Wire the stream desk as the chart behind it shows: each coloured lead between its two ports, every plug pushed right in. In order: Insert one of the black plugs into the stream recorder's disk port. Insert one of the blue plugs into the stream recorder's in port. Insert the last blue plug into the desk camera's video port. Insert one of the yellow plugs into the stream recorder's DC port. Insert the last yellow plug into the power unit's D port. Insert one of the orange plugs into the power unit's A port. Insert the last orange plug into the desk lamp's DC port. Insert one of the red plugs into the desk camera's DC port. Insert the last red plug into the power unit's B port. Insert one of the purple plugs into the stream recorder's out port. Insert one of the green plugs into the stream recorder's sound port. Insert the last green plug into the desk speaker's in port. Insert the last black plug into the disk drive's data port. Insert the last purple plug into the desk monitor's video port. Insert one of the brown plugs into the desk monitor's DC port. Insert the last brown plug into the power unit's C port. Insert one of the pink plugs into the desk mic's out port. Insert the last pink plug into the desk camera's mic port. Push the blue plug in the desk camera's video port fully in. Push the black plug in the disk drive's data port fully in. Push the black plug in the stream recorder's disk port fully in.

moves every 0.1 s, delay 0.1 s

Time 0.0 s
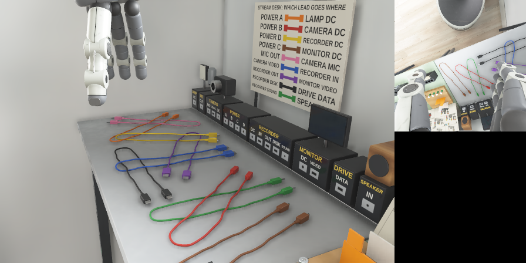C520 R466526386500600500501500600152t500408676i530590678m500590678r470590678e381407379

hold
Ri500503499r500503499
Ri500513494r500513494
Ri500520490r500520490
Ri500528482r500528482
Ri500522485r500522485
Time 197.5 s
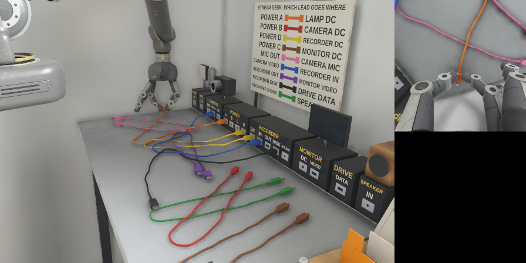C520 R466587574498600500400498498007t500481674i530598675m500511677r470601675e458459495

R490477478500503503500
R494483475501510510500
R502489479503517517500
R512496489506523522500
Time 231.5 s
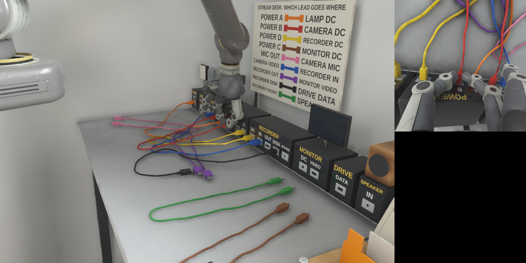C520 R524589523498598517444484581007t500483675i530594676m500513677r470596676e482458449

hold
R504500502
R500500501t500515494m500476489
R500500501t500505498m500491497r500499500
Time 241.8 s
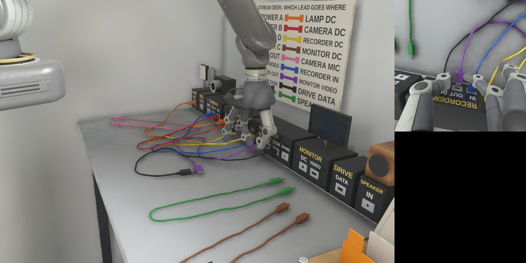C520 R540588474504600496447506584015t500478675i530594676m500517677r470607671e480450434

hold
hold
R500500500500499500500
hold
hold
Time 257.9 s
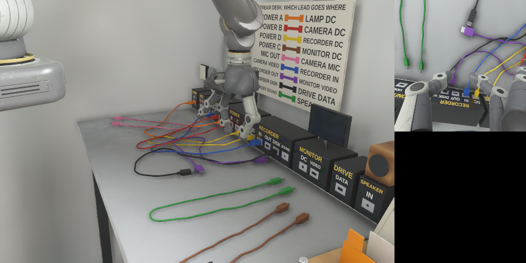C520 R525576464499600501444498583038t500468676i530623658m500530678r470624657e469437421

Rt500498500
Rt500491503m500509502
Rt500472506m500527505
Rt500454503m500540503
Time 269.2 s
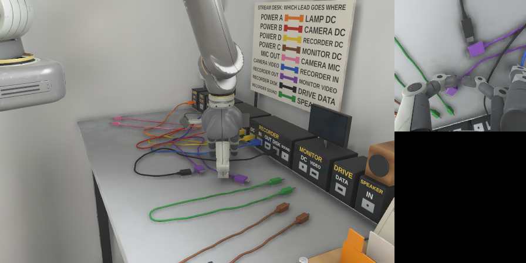C520 R516597447505600502508498600015t500480658i530618663m500518660r470619662e473440425

hold
Ri500502498
hold
Rr500502498
R500498500
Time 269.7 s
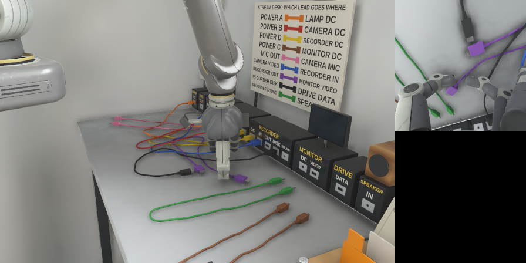C520 R516597447505600502508498600020t500477657i530625657m500521660r470623658e473440425

R500495500t500498500m500502500
R501490500e495494495
R504486500500499499500m500501500r500503497e493492493
R510487498500498498500
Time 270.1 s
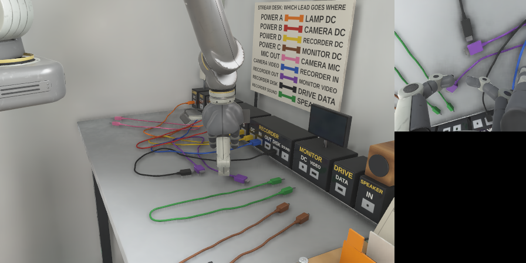C520 R517593447506600502507498600023t500476657i530625657m500522660r470623659e470438424

R516490498500498497500t500497500m500503500
R519493498501497497500
R520494498501497497500
R516495498501498497500m500501500
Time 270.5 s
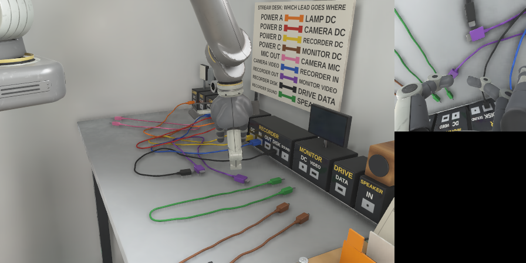C520 R524590446510600503503497600027t500474657i530625657m500525660r470622659e470437422

R511497499
R506499500500499499500
hold
hold
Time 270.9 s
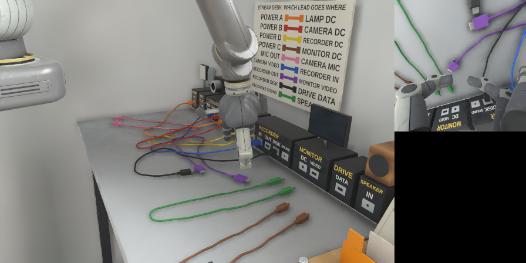C520 R529589446512599503501497600029t500473657i530625657m500525660r470622659e470438420

R499499500
R499500499500501500500t500497500m500502500
R498505498500504500500
R496510497500508499500m500502500
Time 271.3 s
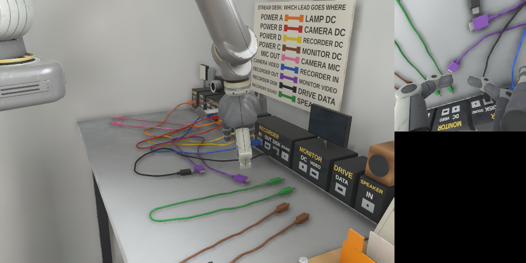C520 R528590445512599503504497600031t500472657i530625657m500526660r470622659e470438421

R494515495500512499500
R493518494500514500500
R495518496500510500500
R497517498500504500500
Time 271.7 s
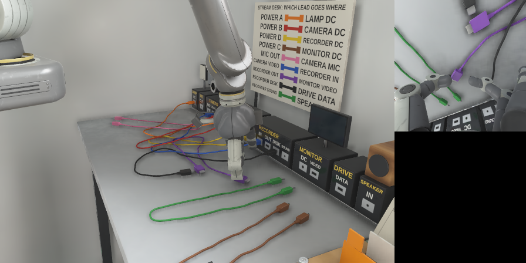C520 R526596443513599501520496598033t500471657i530625657m500527660r470622659e472440425

R499512499
R500507500
hold
Rt500499501
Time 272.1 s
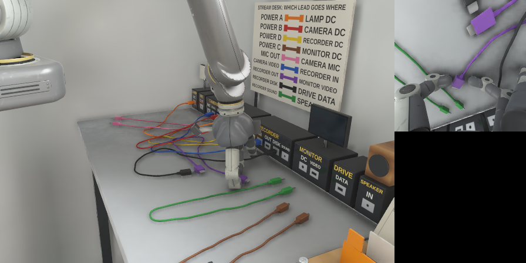C520 R525601443513599501522496597033t500471657i530625657m500527660r470622659e475444427

Rt500505501m500496500r500502498
R500501500m500495500
hold
R500501501t500503501m500495500
Rt500502501m500495500
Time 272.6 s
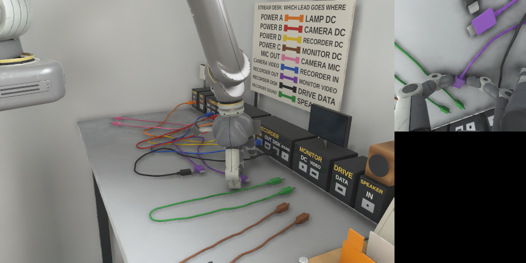C520 R525601442513599501522497597024t500475657i530625657m500523660r470621660e475444427

Rt500502501
Rt500499500i500499501m500498499
Rt500503498i500494505m500492496r500500499
Rt500507496i500493506m500486492r500496503
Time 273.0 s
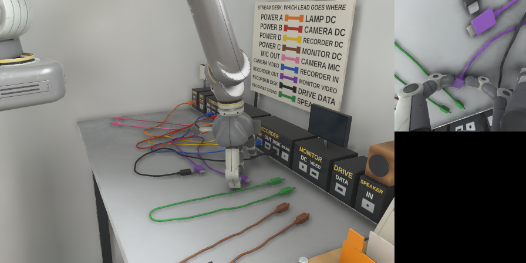C520 R525600443513599500522497597021t500475657i530624657m500520660r470621660e475443427

Rt500509496i500492506m500485492r500493506
Rt500510496i500492506m500485493r500494505
Ri500492506r500495504
Rt500510496i500492506r500495503
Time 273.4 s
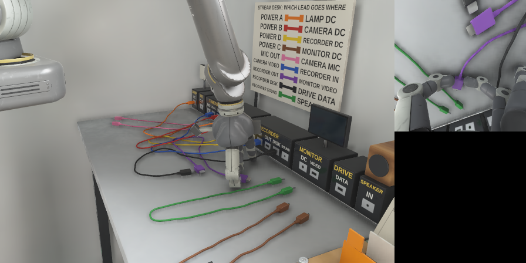C520 R525601443513599501522496597017t500476656i530619662m500517658r470614666e475444427

Rt500511496m500485493
Ri500492506r500498502
Rm500484492r500494504
hold
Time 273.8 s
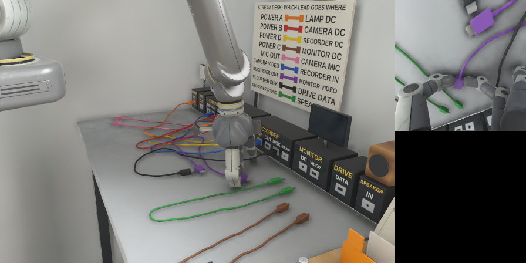C520 R525601443513599502522495597016t500477657i530616664m500517659r470609669e475444426

hold
Rt500511495i500492505r500497501
R500501498498501500500
R500499498
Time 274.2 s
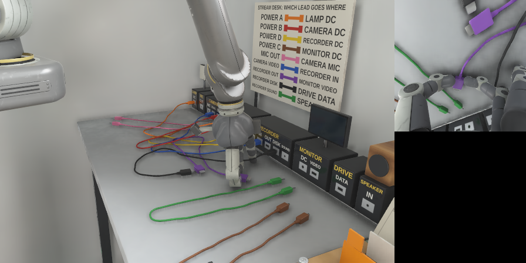C520 R525600443513599502522495597016t500478657i530615665m500517659r470606671e475443426

R500496498498499500500i500492505m500483491r500494504
R499491499498497501500i500492505r500492504
R499486500499494502500i500492505
R499482501499490502500i500492505r500498501
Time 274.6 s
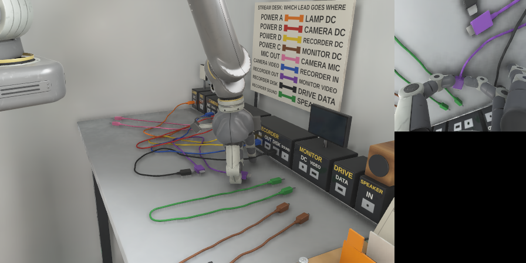C520 R525597443512599501519496598016t500478657i530608669m500517659r470600674e474442426

R501478503499487503500i500492505r500497501
R502475507499485504500i500491504r500497501
R505474511499483504500
R508474516498481504500i500495502
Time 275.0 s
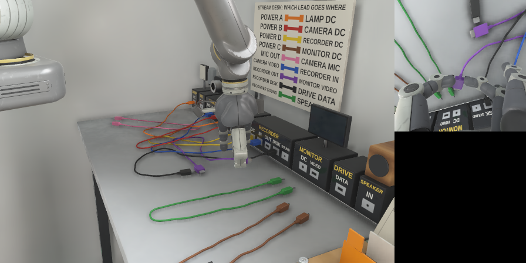C520 R526587445508600502498498600016t500478657i530598675m500517659r470595676e470438420

R509481523498480505500
R510492529498481505500
R509501530498482504500
R509506530498484503500
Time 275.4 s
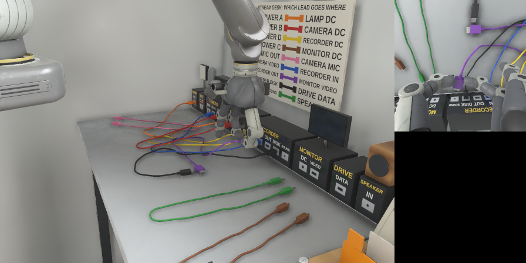C520 R530581458500600500465500594016t500478657i530595676m500517659r470595676e472440422

R508508528498487502500
R508509527498488502500
R509511523498490501500
R511513518498493500500
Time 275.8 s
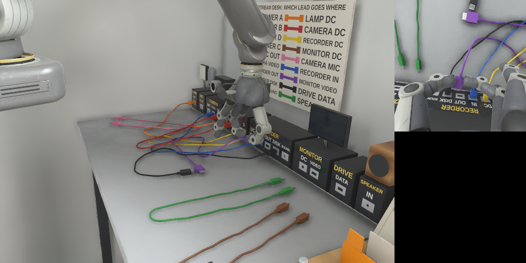C520 R533584468497600496449501586016t500478657i530595676m500517659r470595676e477446428

R512513512499496500500
R511513508500498500500
R509510504
R506506502
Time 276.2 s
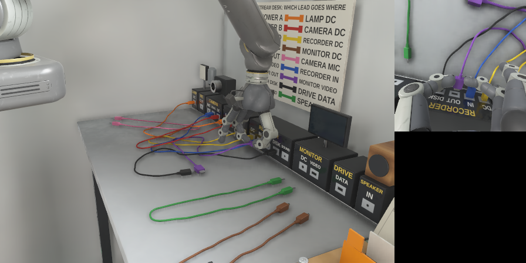C520 R539591473497600495444502583016t500478657i530595676m500517659r470595676e482455433

R503503501
hold
hold
hold
R502500501
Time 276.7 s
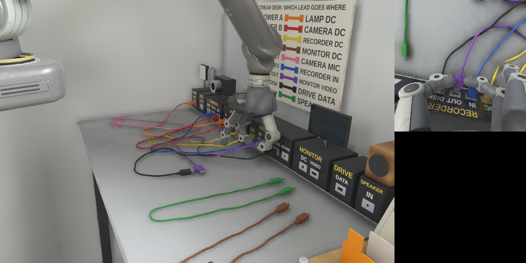C520 R539592474497600495444502583016t500478657i530595676m500517659r470595676e483456434

R504500501
R505500502500501501500
R505500502
R505500502
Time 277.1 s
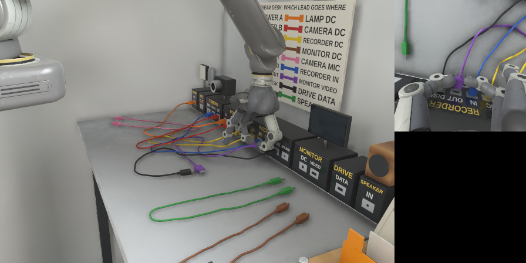C520 R541592474496600495445502583016t500478657i530595676m500517659r470595676e484457434

R504500502
R505500502
R505500502
R504500502
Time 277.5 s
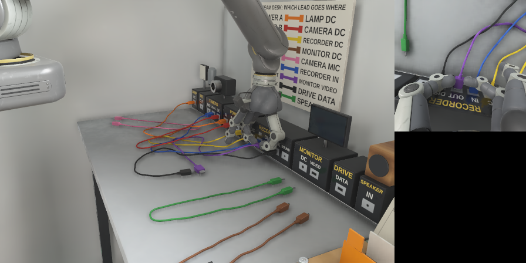C520 R543592475496600495445502583016t500478657i530595676m500517659r470595676e484459435

R504500502
hold
R504499502
hold
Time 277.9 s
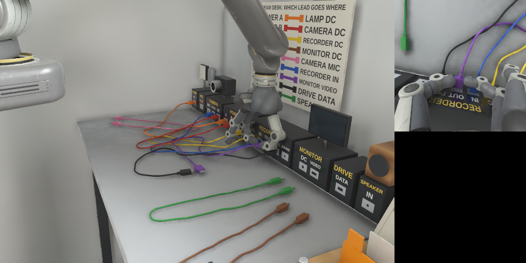C520 R543592475496600495444502583016t500478657i530595676m500517659r470595676e484459435

hold
R504500502500501500500
R504500502501500499500t500513494m500479489
hold
R505500502501499498500t500513493m500478488
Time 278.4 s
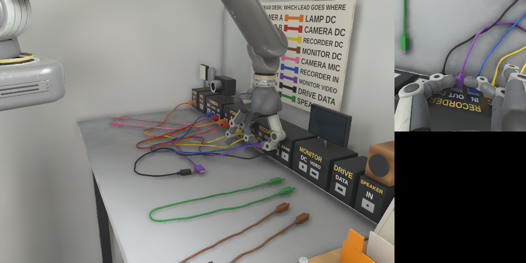C520 R543592475497600496444501583016t500478657i530595676m500517659r470595676e484459434

R505500502502499497500t500514493
R506500503502499497500
R507500503
hold
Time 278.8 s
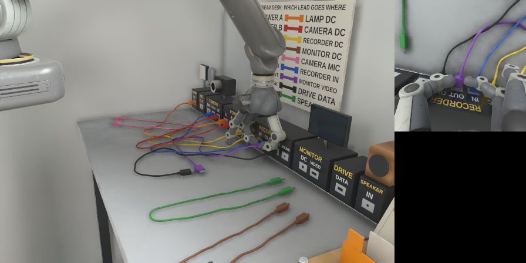C520 R544592475501600499443502582016t500478657i530595676m500517660r470595676e484457433

hold
hold
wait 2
R503501502
R500501501t500513494m500479489
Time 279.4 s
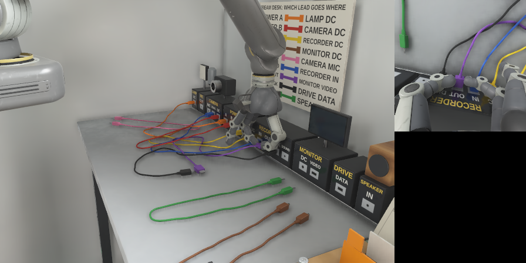C520 R544592475501600499443501582015t500479657i530595676m500517660r470595676e484457433

Rt500509495i500507497m500485492r500506497
Rt500502498i500517491m500497497r500510495
Rt500497500i500522487m500505500r500522487
Rt500496500m500506500r500520487
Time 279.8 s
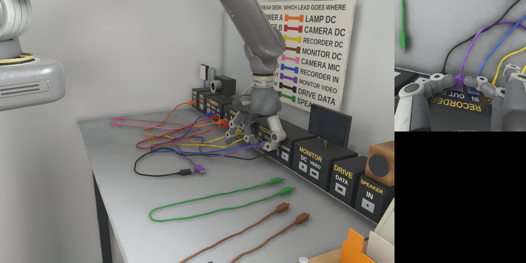C520 R544592475501600499443502582016t500478657i530605671m500518659r470602673e483457433

Ri500515488m500506501r500516489
Rt500497501i500510492m500505501r500515488
Rt500497501m500505501r500512491
R499500502r500513490
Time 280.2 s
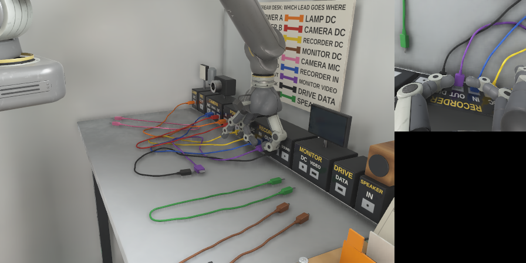C520 R544592475501600498443502582024t500476657i530623658m500522659r470613666e483457433

R495500501502502499500m500503501r500514489
R492500500503504498500t500498502m500502502r500517484e497494489
R490500499504504498500r500518483e496493488
R489500499504504498500m500498500r500518483
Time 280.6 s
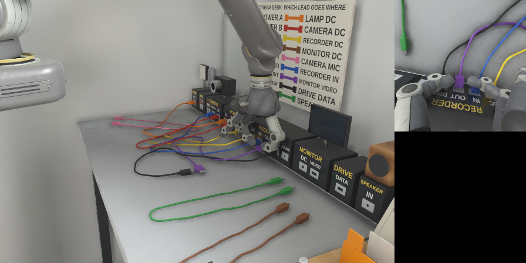C520 R543592474503600499446503584028t500474658i530625657m500525660r470615665e483455431

R489499500504504498500r500515487
R491499501504504498500r500514487
R494499502t500501499r500514487
R497499504t500502499r500515485
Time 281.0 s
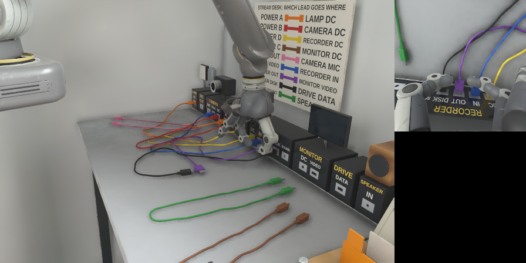C520 R539592472507600503452501588028t500473659i530625657m500524660r470621660e480451429

Rr500502498
Rr500496504
Rr500492508
hold
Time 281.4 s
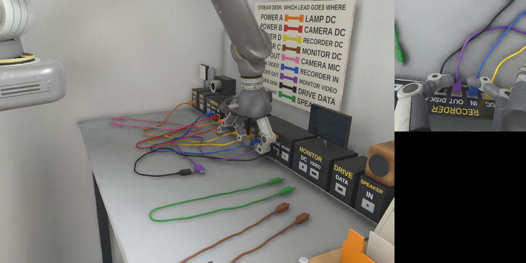C520 R539592473507600504452500588026t500474658i530625657m500524660r470630652e480451428

R499501500t500505500m500495500
R499502498
R499503497m500495500
R498503496t500500499m500498499r500499501
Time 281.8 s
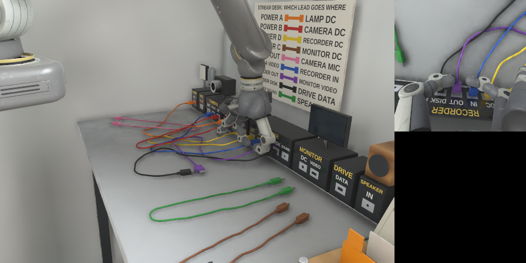C520 R538593473507600505452500588019t500478658i530625657m500520660r470626656e480451428

R498504496500500499500t500503498i500497502m500492496r500495505
R499504497t500507496i500494506m500487493r500493506
R499502498t500509496i500493506m500486493r500493506
Ri500492506m500491496r500493506
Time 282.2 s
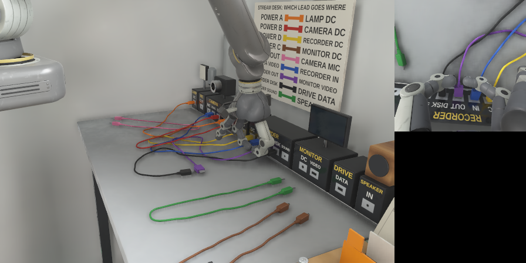C520 R538594471508600505452500588009t500480657i530622659m500513657r470623658e480451428

Rt500497503i500505496m500509506r500505496
hold
Rt500502503m500501505
Rt500505501m500497501
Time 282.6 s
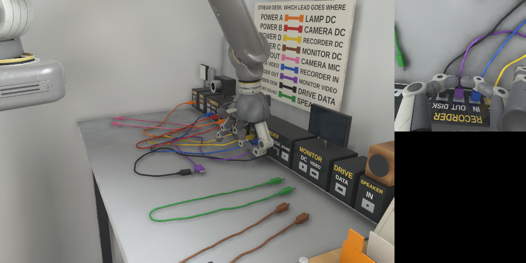C520 R538594471508600505452500588006t500483657i530622660m500513659r470622659e480451428

Rm500495500
Rt500506500m500495500
hold
Rt500502499i500499500m500496498r500500499
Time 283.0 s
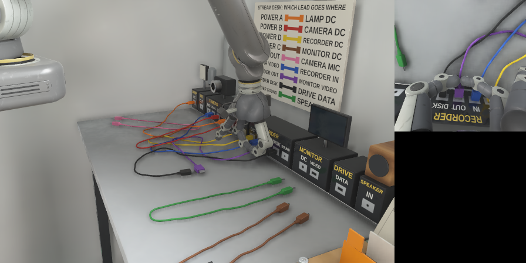C520 R538594471508600505452500588000t500488658i530624657m500510660r470624658e480451428

R500500501t500506496i500496504m500489494r500496503
R501499502i500492506m500490494r500492507
R502498502i500492506r500492507
R502497503i500492506r500494505
